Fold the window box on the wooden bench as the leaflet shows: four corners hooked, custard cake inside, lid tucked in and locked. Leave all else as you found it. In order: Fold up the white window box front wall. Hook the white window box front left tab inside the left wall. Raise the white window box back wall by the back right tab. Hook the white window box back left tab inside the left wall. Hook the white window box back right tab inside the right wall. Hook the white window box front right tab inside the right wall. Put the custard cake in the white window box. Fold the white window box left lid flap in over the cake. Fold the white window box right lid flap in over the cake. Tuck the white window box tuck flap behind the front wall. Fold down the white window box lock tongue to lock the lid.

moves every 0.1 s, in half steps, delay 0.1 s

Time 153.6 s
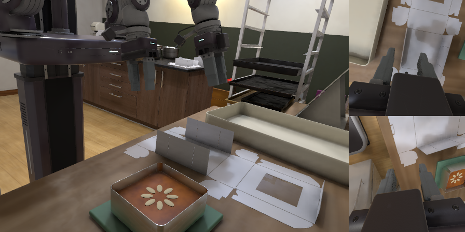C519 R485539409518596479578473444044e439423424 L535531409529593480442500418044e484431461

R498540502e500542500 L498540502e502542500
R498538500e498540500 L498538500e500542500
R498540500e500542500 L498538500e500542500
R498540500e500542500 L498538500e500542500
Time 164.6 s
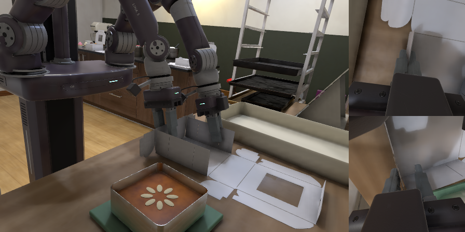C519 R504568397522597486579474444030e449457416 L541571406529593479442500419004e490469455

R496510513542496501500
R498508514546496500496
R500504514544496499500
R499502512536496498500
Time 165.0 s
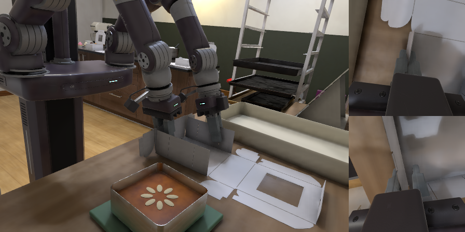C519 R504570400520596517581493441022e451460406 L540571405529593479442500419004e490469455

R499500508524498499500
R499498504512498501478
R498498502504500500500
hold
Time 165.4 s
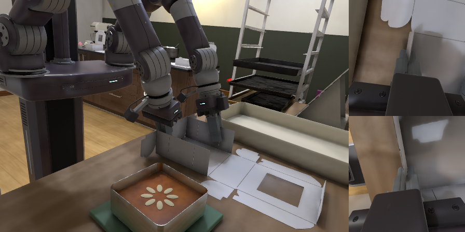C519 R504571401520593531582501442004e451464401 L541571405529594479442500419004e490468455

hold
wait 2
L498500502500500498522
hold
L498498500
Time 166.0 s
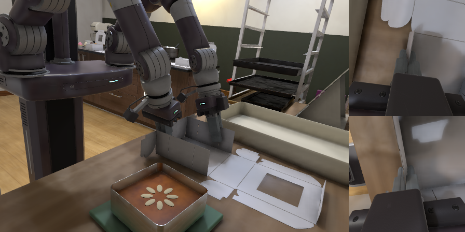C519 R504571401520593531582501442004e451464401 L540571406529593479442500419012e490469455

hold
L496490502500500500508
L491470507
L483448512500498502513
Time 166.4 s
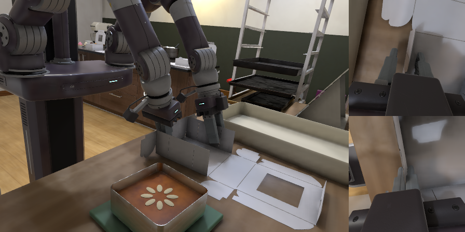C519 R504571401521593531581501442004e451464401 L540570406529593479442500419034e490468456

R496498502500500498500 L472436522501490506500
L466442532504478514509
R498498500498500498500 L459466541507464521500
L455488544509454527509
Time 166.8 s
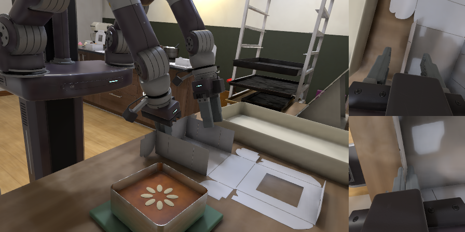C519 R504571401521593531581501442004e451464401 L535558410527595482449498414056e485459461

L453496544510450531500
L453502544510450531507
R498498502 L457514540510454529500
L464534533507462523500
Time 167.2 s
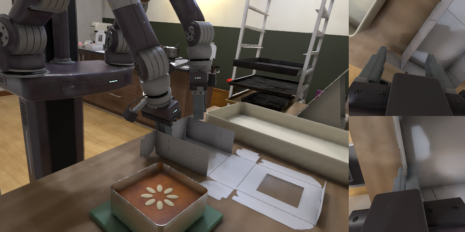C519 R504571401522593530581500442004e451464401 L526557419510599495483497402072e484456463

L478564519504478514500
L495578505502496504500
L505562493502510500500
L510532485500520500488
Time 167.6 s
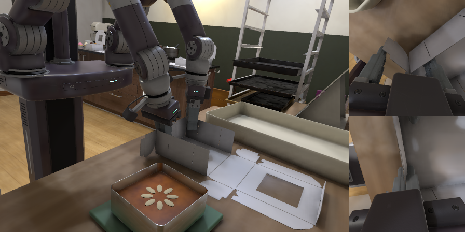C519 R504571401522593530581500442004e451464401 L521569424500600500500500400072e488462460

L516512480498534500500
L519502477500546498488
L517500478500552498500
L515500478500552500484
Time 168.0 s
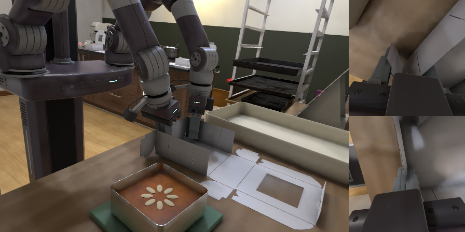C519 R504571401522593530581500442004e451464401 L525574419500600500476500403048e491468456

L512498482500544500500
L507498489500532498486
L503498496498520498500
L502498498498510500482
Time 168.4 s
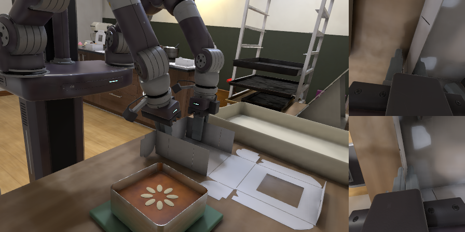C519 R504571401522593530581500442004e451463401 L527574415500600500446500416018e492471454

L500498500500504500500
hold
hold
L500498502498498500521
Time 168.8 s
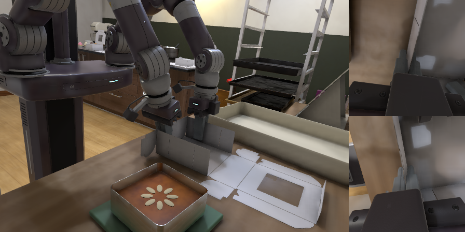C519 R504571401522593530582500442004e451464401 L528574415500600500441500419005e492471454

hold
hold
hold
hold
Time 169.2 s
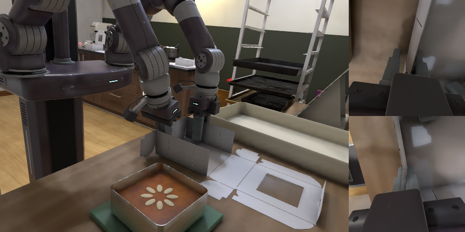C519 R504571401522593530582500442004e451464401 L528574415500600499442500419026e492471454

hold
R498498500502500500518 L498498500500500500474
hold
R500498502500500500500
R500498502
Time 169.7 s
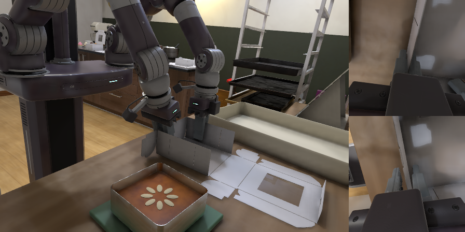C519 R504571401522593531582500442022e451464401 L528574415500600500442500419005e492471454

R498492498500500500503
R491470491
R485448480500500500505
R482428468
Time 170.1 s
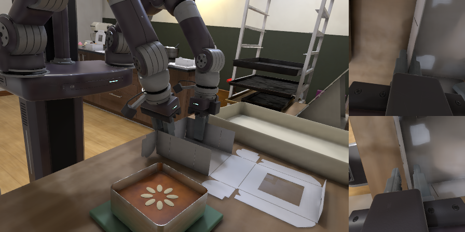C519 R503566399522593531582500442030e449462401 L528574415500600500442500419005e492471454

R484424452501498494509
R493440430500498484500
R503460413499502478507
R515474409503512479500
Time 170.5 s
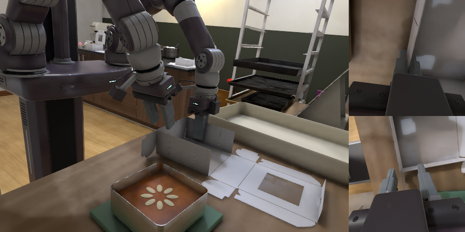C519 R501553386529591531581493442046e441455398 L528574415500600500442500419005e492471454

R522484419510524485500
R528494446518538496500
R532502468525548505503
R535506477527552509500
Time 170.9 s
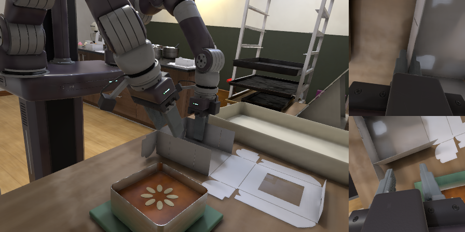C519 R507550371542585532567495426049e439458389 L528574415500600500442500419005e492471454

R535508477530554510500
R535508477530554510500
R534508478530552510503
R534506478529552508500
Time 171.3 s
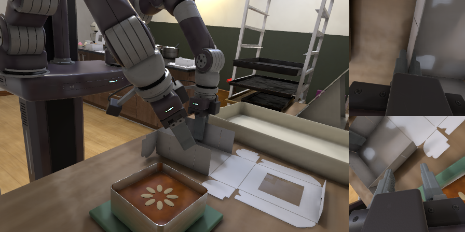C519 R514552366548581533532518407052e442465384 L528574415500600500442500419005e492471454

R535506477529552508500 L498496502
R535508477530552510500 L499492504495500505500
R534508478530552510500 L500486504487500510500
R535506477528554511500 L502480504481500512500
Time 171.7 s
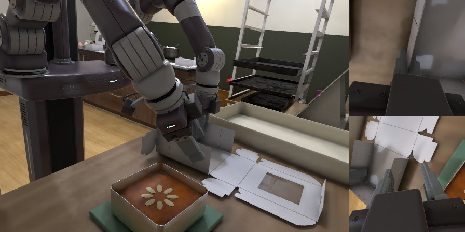C519 R522554360554578531493541409052e445472381 L528573415498600497442496419005e493470455

R535506477528554511504 L503478506481500512500
R534508478529552508500 L501482506483500512500
R534514482525546507500 L500484504485500510500
R536528496515526504500
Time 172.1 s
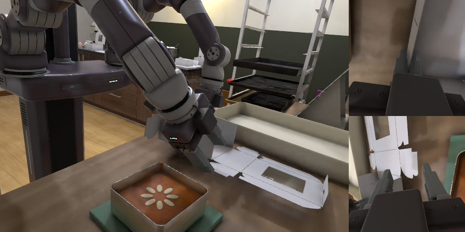C519 R530556355560576526457558430056e448478379 L528570416489598484443480420005e495468460

R535538510
R530536514
R522524515498500498488
R514502516494496497500
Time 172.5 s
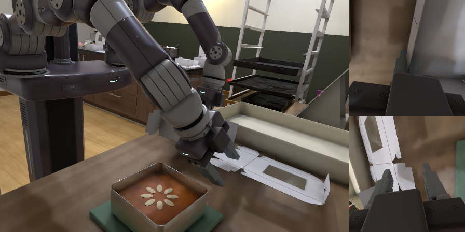C519 R537563356560576525452560436054e453487379 L528569416487598482443478421005e496467462

R508484519492492497480 L498498502498500500500
R504476520492488497500
R500478520491486495484
R498480516491484493500
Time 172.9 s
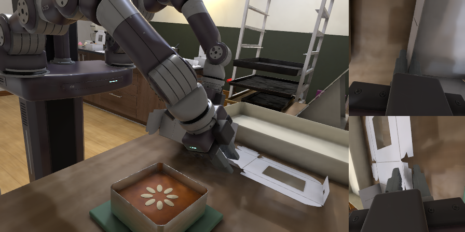C519 R539560360560576525458557430011e454486381 L528569416487597481443477421005e496467462

R494482515489482493500 L498498500500500500500
R488484514487474492500 L498498500
R481486512482468488500 L498500498502500498500
R475496509480468486500 L496502497505500495500
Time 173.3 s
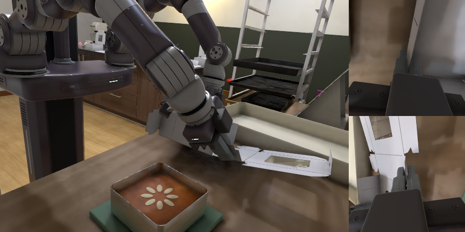C519 R538557362561574528474552419007e453482382 L528569415487597482443478421005e496467462

R471504508480468486500 L495504495507500495500
R467512506479468491500 L493506493509500493500
R464520504477468493500 L491508493509500493500
R466524502475470497500 L491508493509500493500
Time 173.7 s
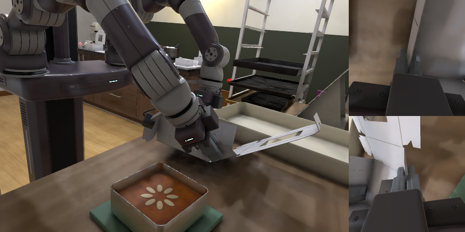C519 R531559364561574530498539408007e450479382 L527571414492599487442485420005e495468459

R470528500476474503500 L491508493509500493500
R474528499476476503500 L493508493509500493500
R476528499474476503500 L493506495509500493500
R480524498472478503500 L493506495509500493500
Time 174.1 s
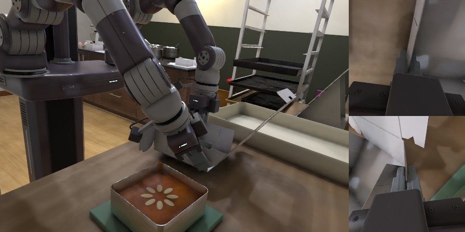C519 R525566363555579528517522404007e450479381 L526573412496600494442493419005e493470455

R484520500472480503500 L496506497509502495500
R486516502474484503500 L496504500508502497500
R490512501478488503500
R494506503486492502500 L498500502504502498500
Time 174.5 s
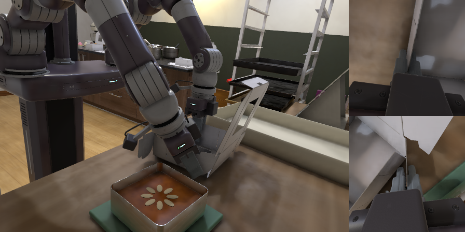C519 R522571363550585519529504405008e450478383 L525574411499600498443498418005e491471453

R496502502 L498500502502502500517
L498498502502502500500
R498500502498500502494
L500498502
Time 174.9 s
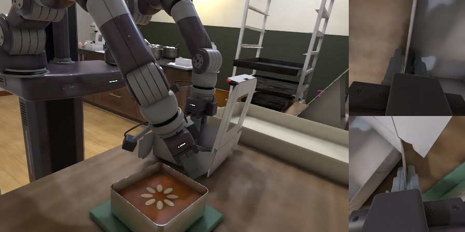C519 R522572363549586517532500405006e450477384 L525574411500600500442500418022e491471453

R498498502498500500500
hold
L498490502498500498510
L498466502495500495500
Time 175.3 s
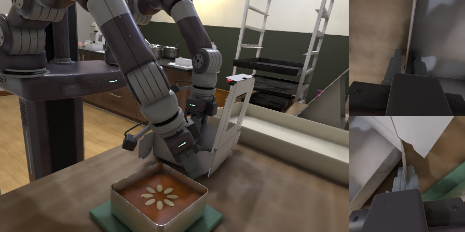C519 R522572363549586516532500405004e450477384 L525574411500600500442500419024e491472452

L498440502493500489517
L500416502488502483500
L508412503480508482515
L527442507469522490500
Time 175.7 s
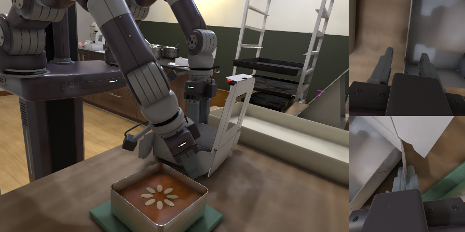C519 R522572363549586516532500405004e450477384 L526560411510599491441499420063e486462457

L548476510461536495515
L558492513459542495500
R500500500 L560494509457542495510
L564494492455540494500
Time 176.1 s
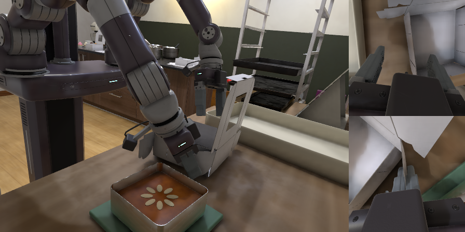C519 R522572363549586516532500405004e451477384 L536555413507592461421481441090e489456469

L564496476455536492505e563554518
L556498467459530493500e561558507
L542500469469522496500
L522498481481512496500
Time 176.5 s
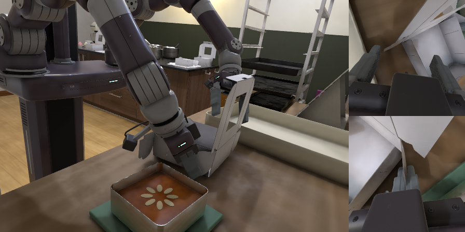C519 R522572363549586516532500405004e450477384 L549554408498576435409471470094e501466473

hold
hold
hold
hold
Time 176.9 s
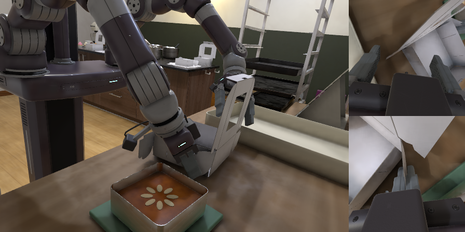C519 R522572363549586516532500405004e450477384 L550554406497572431408471475094e504470473

hold
L500500498
R500500502
hold
hold
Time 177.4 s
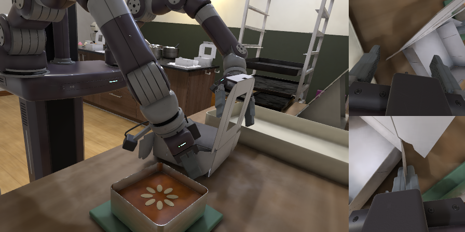C519 R522572363549586516532500405004e451477384 L550554406497572431408471475094e504471473

R498504502498500496500 L497514488500496500500
R496508500497500490500 L495530476500492500500
R496510500497498488500 L494540468500492500500
R496510500497498488500 L490540471502490500500
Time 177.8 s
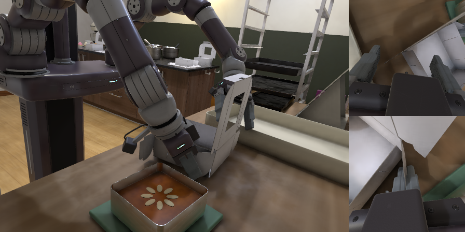C519 R522573363552584516532498405004e450478384 L550558403498572431409471472094e504473471

R496506500 L474536487514488498500
L458530505526486497488
R496502502 L461524509536480498500
L471522508540470501485
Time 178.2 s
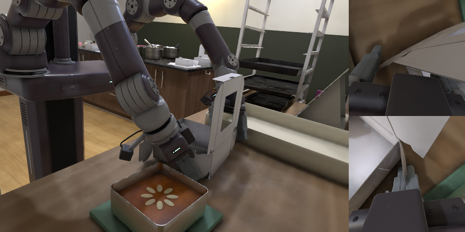C519 R522574363557581515532495405004e449478383 L545566400505579438411475461082e501473466

Re505498495 L478520503538462501500e487490473
L484518500534460502482
L490516499529456503500
L494516501524454501469
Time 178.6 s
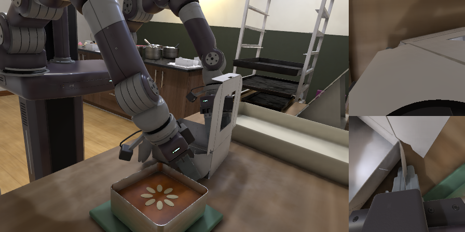C519 R522574363557581515532495405004e450478383 L540571401515593466425488435049e495470457

L498510502520460500500
L500506502514472498480
L498504502506486499500
hold
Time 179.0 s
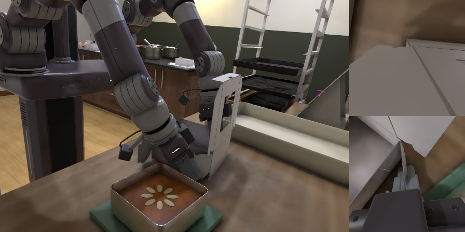C519 R521574362557581514532494405004e450478383 L540574401522596485447499415007e493473451

hold
L496502499500504502521
hold
hold
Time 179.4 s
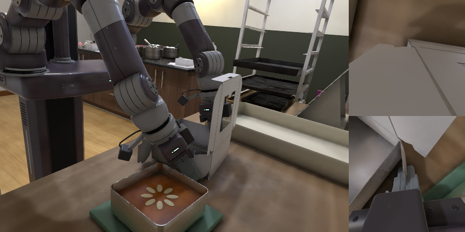C519 R521574362557581514532495405004e450478383 L540574401523596486449500414023e492474450

hold
hold
hold
hold
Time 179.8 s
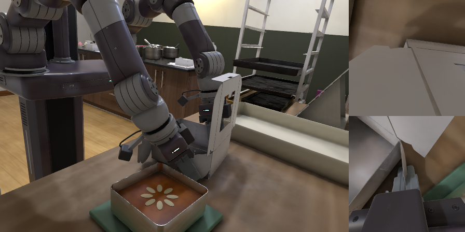C519 R522574362557581515532495405004e450478383 L540574401522597486448500415027e492474450

hold
hold
L498498502
hold
hold
R499502504498500498500 L500498502
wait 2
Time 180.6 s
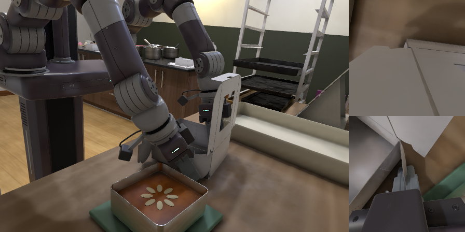C519 R522574362558581514532494405004e450477383 L540574401522597486448500415027e492474451

R499502504500500500500 L498498502
hold
L498498502500500500474
hold
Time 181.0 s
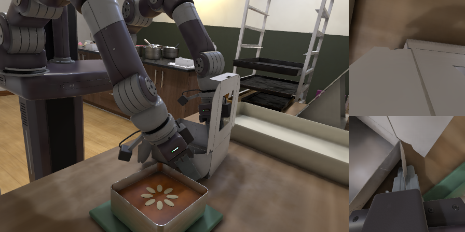C519 R522574362558580514532493405004e450477383 L540574401522597486448500415027e492474451

hold
hold
L496498499500502500520
hold
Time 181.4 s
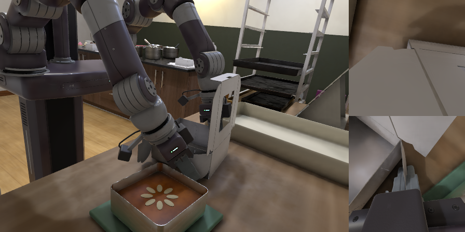C519 R521574362558580513531493405004e449477383 L540574402522597487449500414006e492474451

hold
hold
L500498502
hold
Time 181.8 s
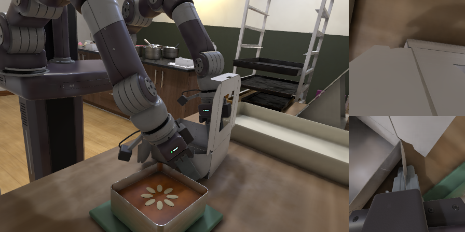C519 R521574362558580514532493405004e450477383 L540574401522597487448500415026e492474450

hold
R500502502502500504500
R500500502505500507500
hold
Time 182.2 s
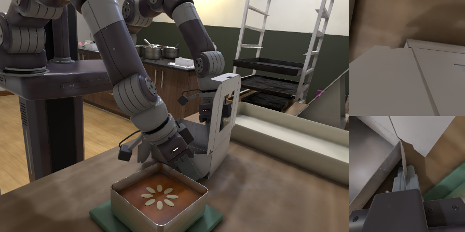C519 R522574362557581514532494405004e450478383 L540574401522597487448500415026e492474451

hold
hold
hold
L500498502500500500474
hold
